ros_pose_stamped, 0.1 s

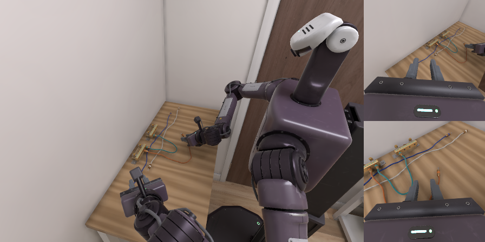R 463 -61 67, 75 -26 -60, -32 -95 0, 28. L 416 352 237, 71 -50 -50, -57 -82 0, 28. Base. Camera 153 578 730, 37 -70 -61, -87 -49 3
right_pose: {position: {x: 0.4627, y: -0.0613, z: 0.0674}, orientation: {x: 0.884, y: -0.146, z: 0.439, w: 0.073}}
right_gripper: {position: 0.0277}
left_pose: {position: {x: 0.4159, y: 0.3516, z: 0.2365}, orientation: {x: 0.826, y: -0.259, z: 0.476, w: 0.152}}
left_gripper: {position: 0.0277}
base: {forward: 0.0000, left: 0.0000, turn_left: 0.000}

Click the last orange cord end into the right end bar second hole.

right_pose: {position: {x: 0.4602, y: -0.0698, z: 0.0738}, orientation: {x: 0.882, y: -0.154, z: 0.438, w: 0.078}}
left_pose: {position: {x: 0.4162, y: 0.3514, z: 0.2364}, orientation: {x: 0.826, y: -0.259, z: 0.476, w: 0.152}}
